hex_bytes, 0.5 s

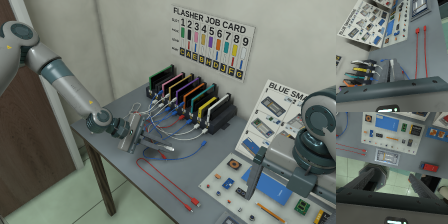R 222 468 248, 0 100 0, 77 0 -64, 128. L -13 669 606, 83 55 4, -34 57 -75, 12. Base. Camera 756, -1 64 77, 100 1 0

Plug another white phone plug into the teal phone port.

80080080080080080000070C5F28E6BE158385CFFF800800800
